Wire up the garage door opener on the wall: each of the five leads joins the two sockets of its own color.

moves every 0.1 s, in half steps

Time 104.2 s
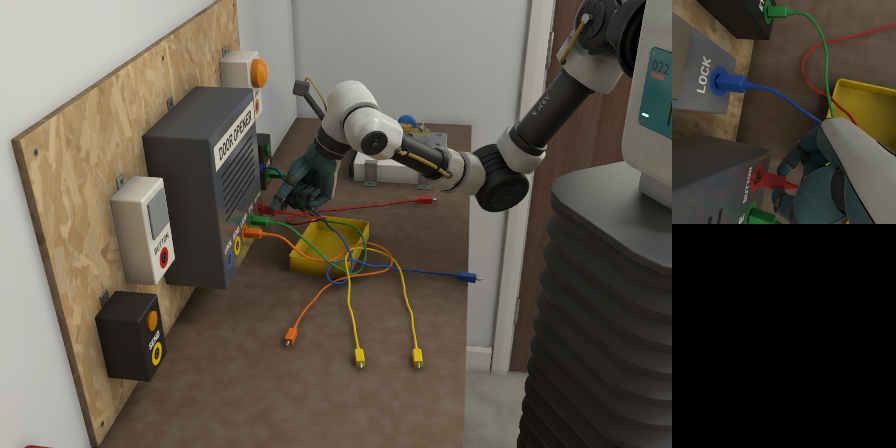C529 R469641524429555456512571570003t511537622i516565625m507545563r490543556l478541551e568637541

R517500497501496496500t502496501m500499505r500498504l501498502
Rt502496501m499500504r500499504l501498505
R504498498t502497501m499500504
Rt502498501m499501504r500500502
Rt501498501r500500502l500500502
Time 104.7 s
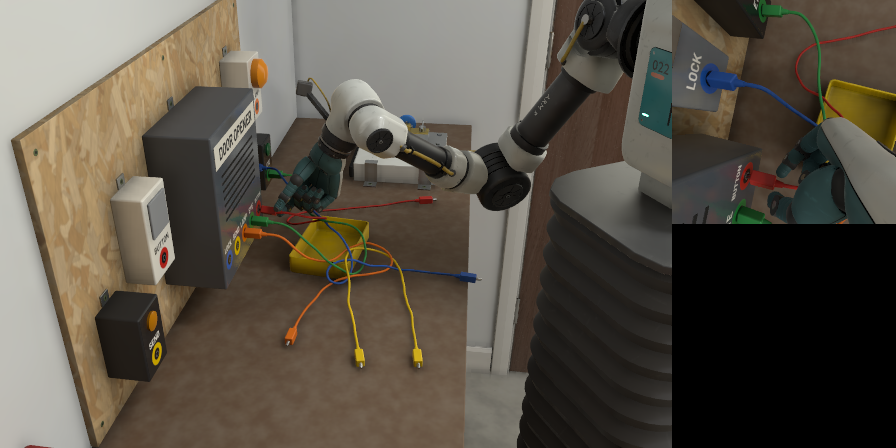C529 R471641524431557455512570570007t514532624i516563625m506544569r490541561l479539556e569637542

Rt501503500i500496500m500499505r500499505l500500504
Rt501504500
Rt500504500i500495500
Rt500503500i500495500
Rt500499500i500499500
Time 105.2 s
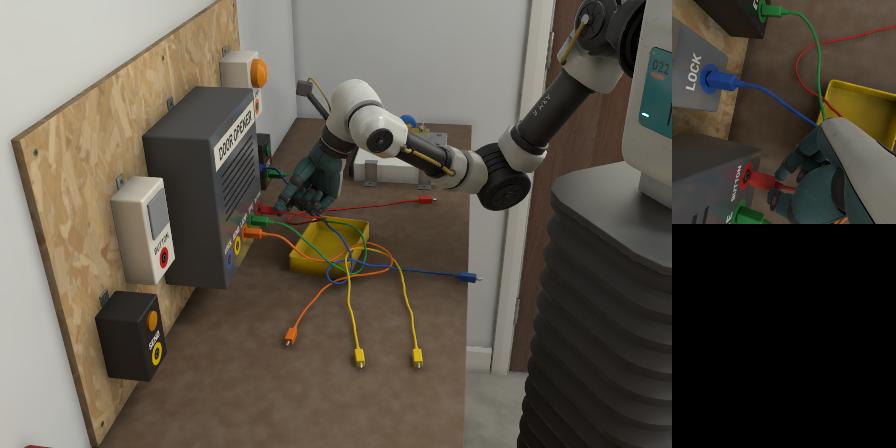C529 R471641524431557455512570570001t515535624i516559626m506543574r490540566l478539559e569637542

Rt501505498i501494497m500500499r500500499l501500499
Rt501507498i501492497m500500497r500500497l501500497
Rt501507498
Rt501505499i501495499m500500497r500500497l501500497
Rm500500497r500500497l500500498
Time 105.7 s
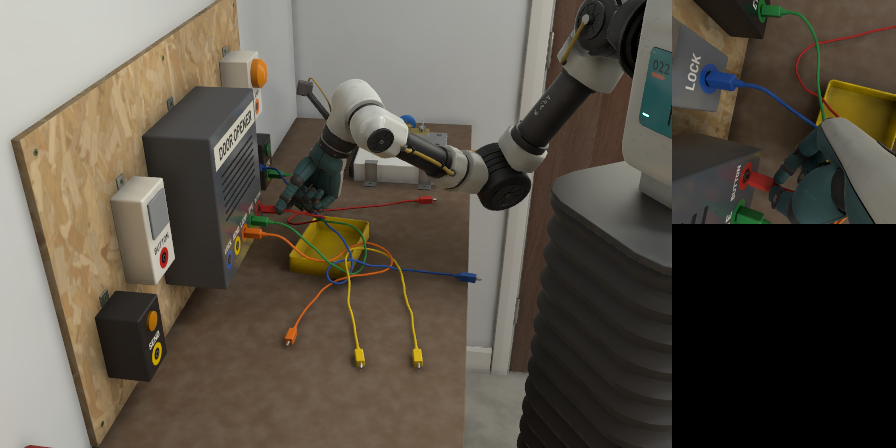C529 R471641524431557455512570570000t515537623i516555624m506544571r490540563l479539556e569637542

Rm500500497l500500498
Rm500500497r500501498l500501499
Rt501505499l500501499
Rl500501500
Rm500500501
Ri500495499r500500501l500500501
hold
R497498501
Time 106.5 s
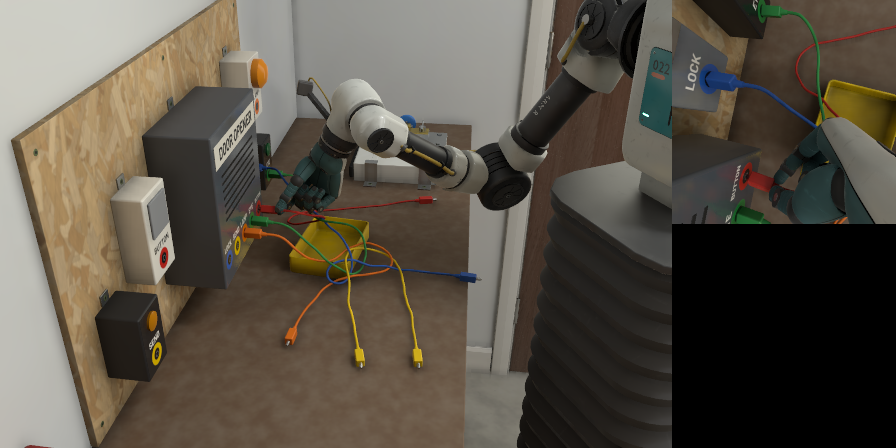C529 R471641524431557455512570570000t514538624i516555625m506544569r490541561l478540555e569637542

R494498501t501506498i501494498
R492496502
R490496500
R486496500
R487496498t503507498i501493497m500500499r500500499
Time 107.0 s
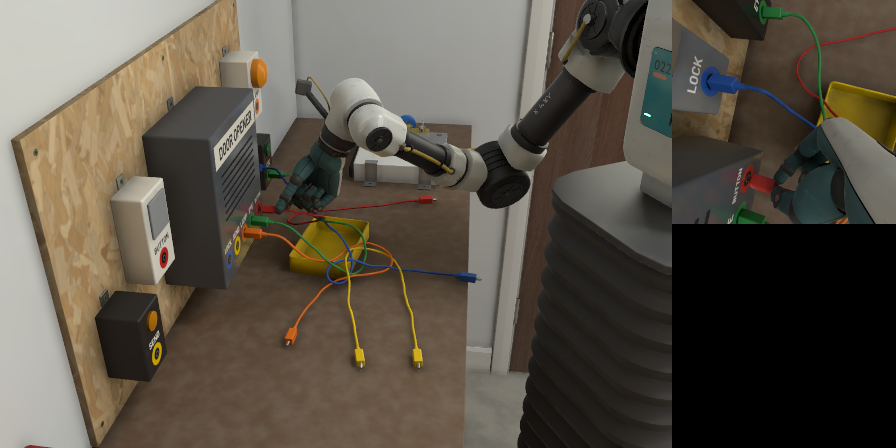C529 R471641525431557455513570570000t512538623i516555625m506544569r490541561l478540555e568636543

Rt504508498i501491497l501500499
Rt506509498i502490497m500500498r500501498l500500498
Rt506510497i502489496m500500498
Rt506511497i502488496m500500498r500501498l500501499
Rt506512496i502487495m500500498l500501499
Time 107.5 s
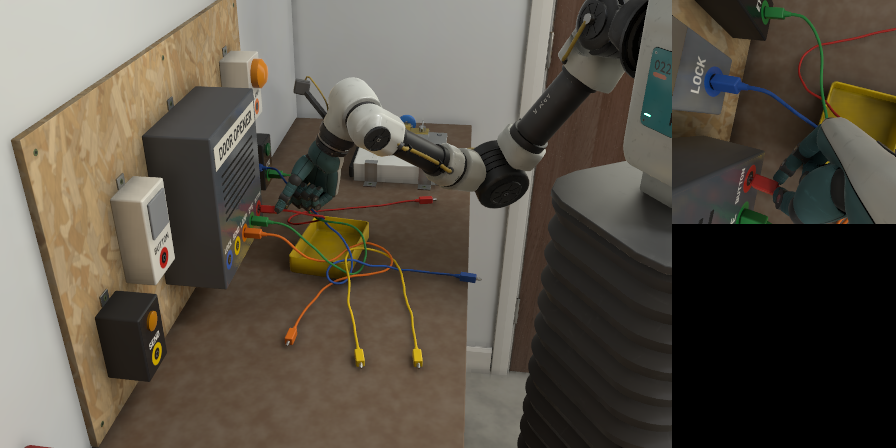C529 R470641525431557455512570570000t510539623i516555625m506544566r490542559l478540553e567636543

R491498499t506511497i502489496m500501497r499501498l500501498
Rt506509497i502490496
R492498502t506508498i501492497r500501498
Rt506507498m500500499
R490498500t506508498
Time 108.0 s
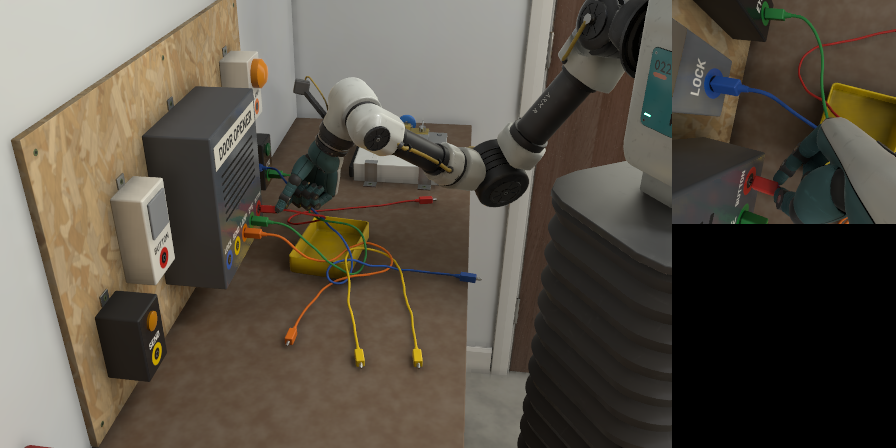C529 R470641525431557455513570570000t509539623i516554625m506545563r490543556l478541551e567636544

hold
hold
hold
R489496498
hold
R487496498
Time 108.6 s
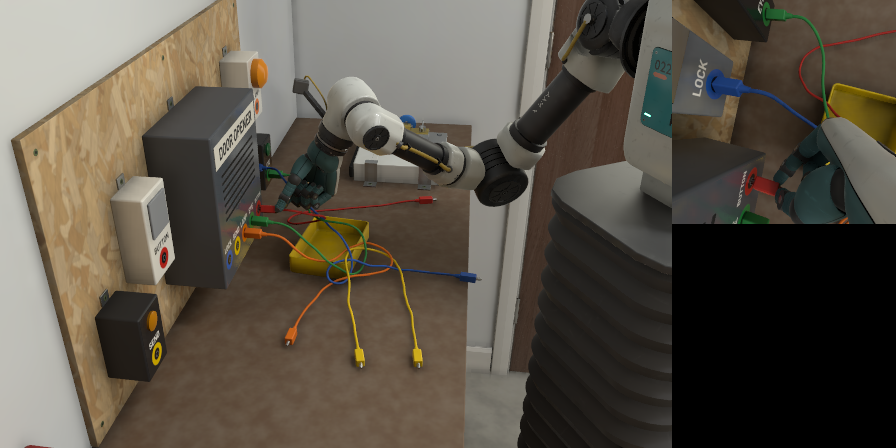C529 R470641525431557455512570570000t508539623i516554625m506545563r490543556l478541551e567636544

R487498498
R487498498
R485498497
R485496497
hold
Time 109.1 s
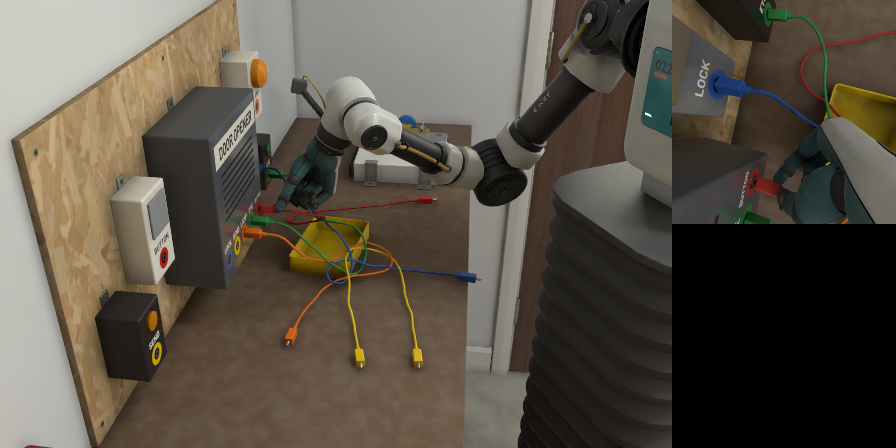C529 R469641525431557455513570570000t506539622i516554625m506545563r490543556l478541551e566636543

hold
hold
R487498498
hold
hold
R488498499
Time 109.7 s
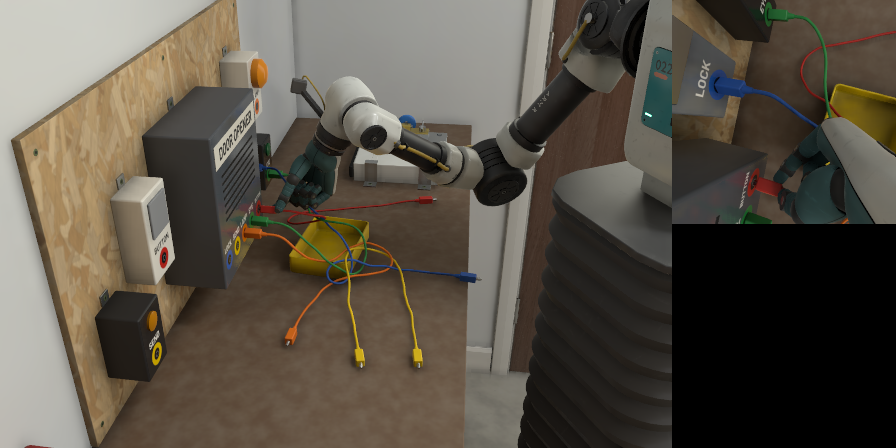C529 R469641525432557455513570570000t505539622i516554625m506545563r490543556l478541551e566636544

R486498500
hold
R487496498
hold
hold
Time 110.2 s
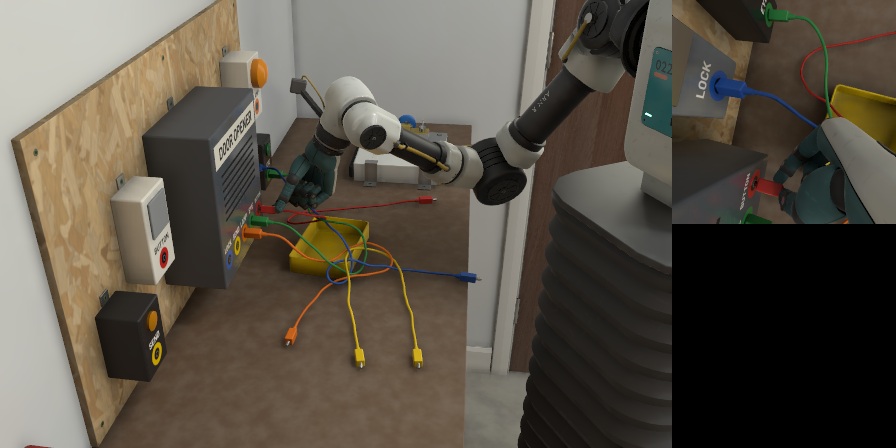C529 R469641526432557455513570570000t504540622i516554625m506545563r490543556l478541551e566635544

hold
R485496497
R483496496
R483496496
R483496496
R482496497t512506500i501493498
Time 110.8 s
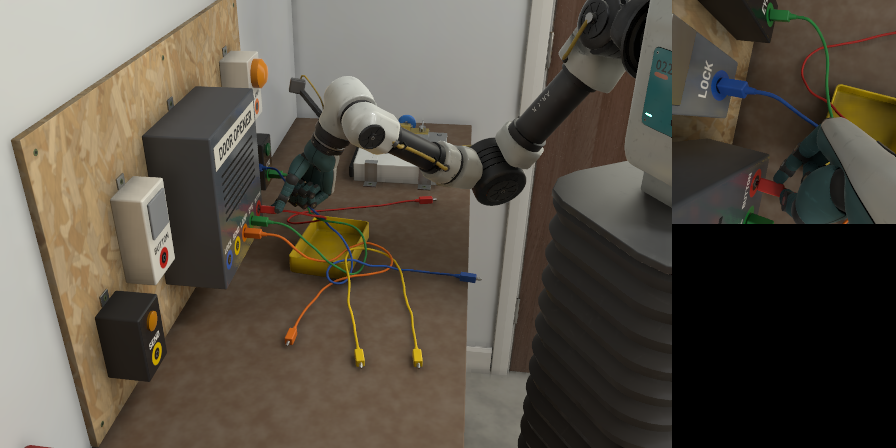C529 R469640526432557455513570570000t503540622i516554625m506545563r490543556l478541551e566635543

R482496497
hold
Rt514505501i501494498
Rt514504501i501495498m500500501r500499501l501500501
Rt513503501i501496499m500499503r500499502l501499502
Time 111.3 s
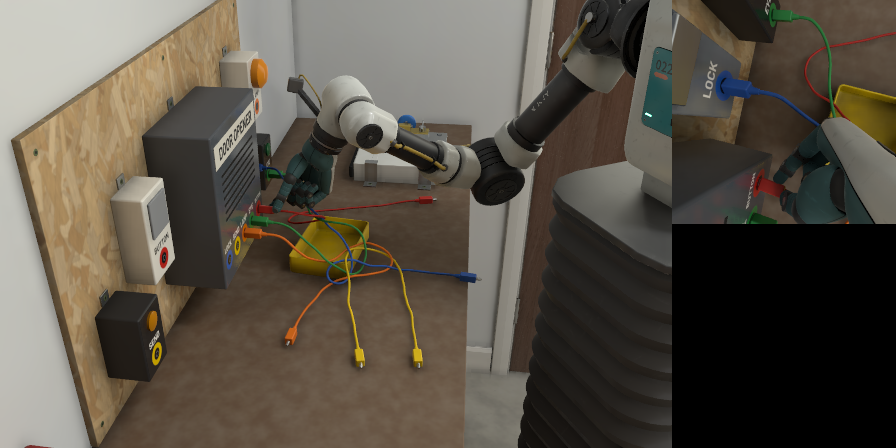C529 R468640526432557455513570570000t502539622i516554625m506545563r490543556l478541551e565635543

Rt513502501i500497499m500499504r500499503l501499503
Rt513501501i500498499m500499504r500499503l500499503
R488498499m500500504r500499503l500499503
Rt513501502i500498500m500500503r500499503
R487498501t513503501i501496499m500500502l501500502
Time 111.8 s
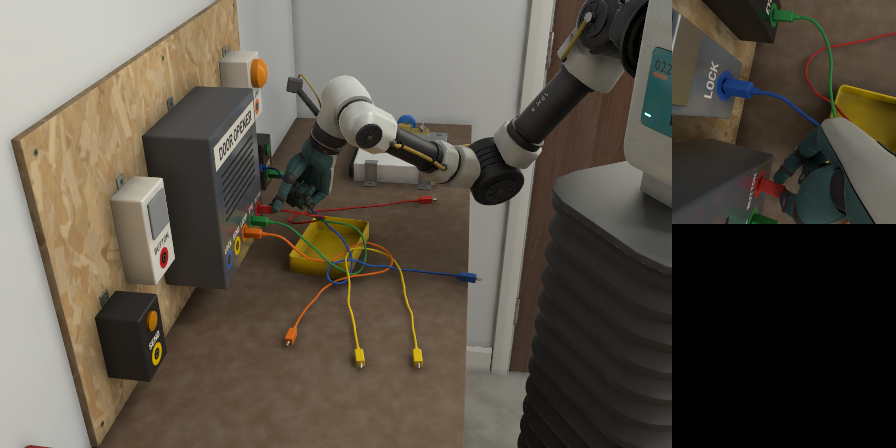C529 R467640526432557455512570570000t502538622i516555625m506544569r490541561l478540556e565635543

Rt513506500i501493498m500500499r499500500l501500500
R486500500t513505500i501495498r500500498l500501499
R484498499t513503501i500496499
Ri500497499r500500499
Rt514502502i501498500m500500501r500500501l501500500
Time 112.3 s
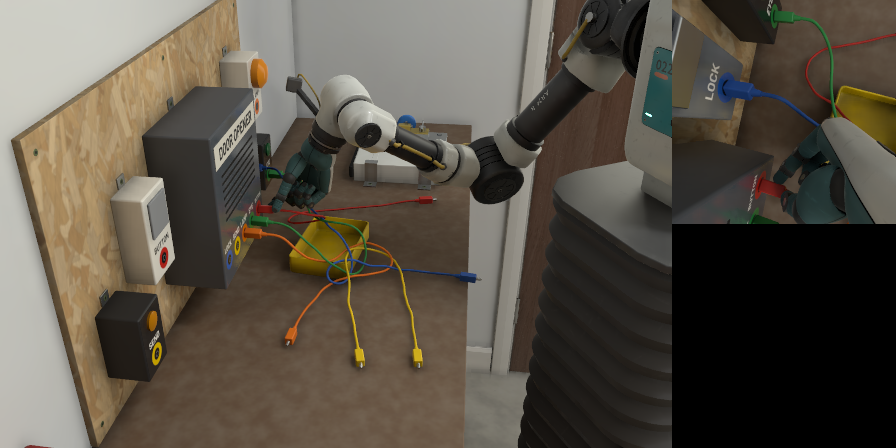C529 R467640526432557455512570570000t501539622i516555626m506544569r490541561l479540555e565635544

Rt514501502i500498499l501499501
Rm500500502r500500502
Rl500499501
Ri500498500m500500502r500500502l500500501
R484500499l500500501
hold
R481500499l500500501
R481498499
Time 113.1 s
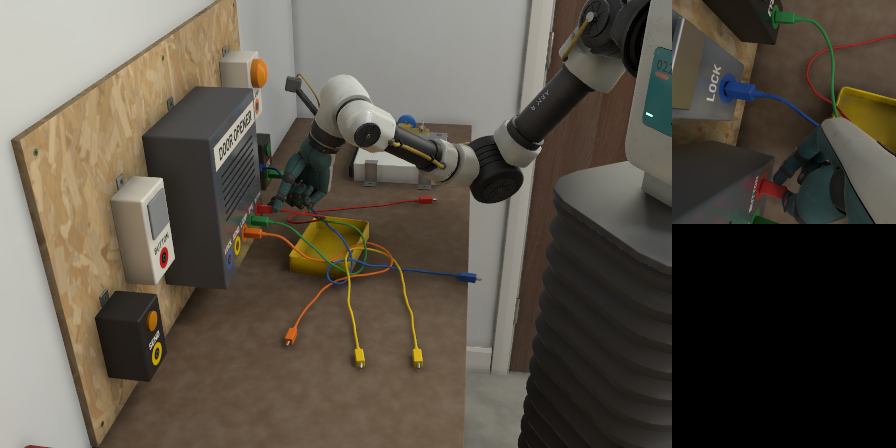C529 R467640526432557454512570570000t499539622i516555626m506544572r490541564l478539558e564634544

R480498498m500500501
hold
Rr500500501
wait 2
R491502496t515500502i500499499
R497502498t514497503i500503500m500500501l501500501
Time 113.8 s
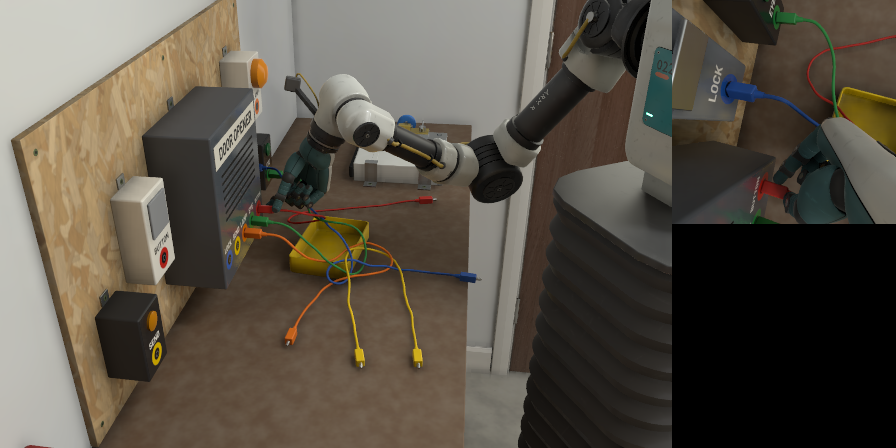C529 R467640526432557454512570570000t499539621i516555626m506544573r490541565l478539558e564634544

R502504497t513493503i499507500m500500502r500499501
R507504497t513492503i499508500l500500501
R503502495t515492503r500500501
R497498493t518493502
R494494491t518494502
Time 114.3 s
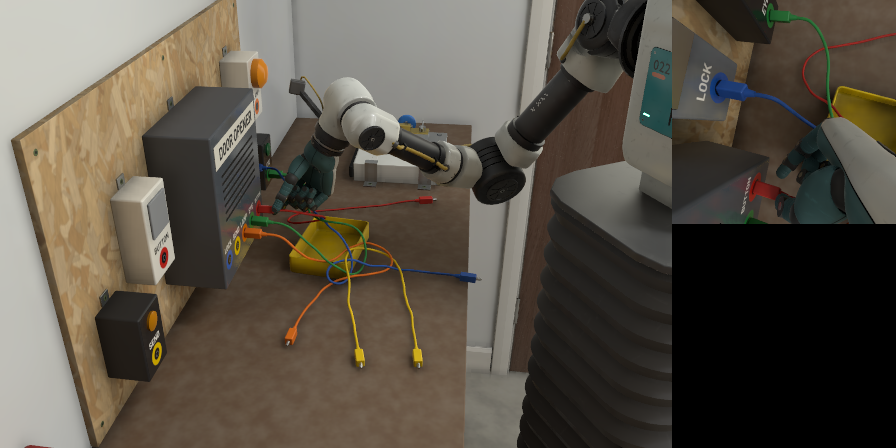C529 R468641526432557455512570570004t507534623i515563626m506544574r490540566l478539559e566635545

R491494489t519493502
Rt519493502
R486492493t519492502
Rt520491502
R486492495t521490502
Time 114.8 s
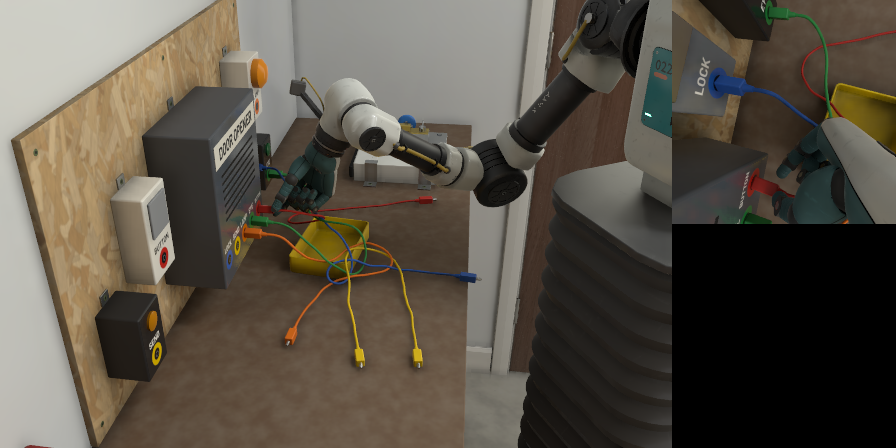C529 R469641525432557455513570570005t510534623i515563626m506544574r490540566l478539559e566636543

Rt522490502
Rt522489502
Rt523489502
Rt509498502i501495500
Rt505500502
Rt504501502i500494500
Rt506501502i500494500
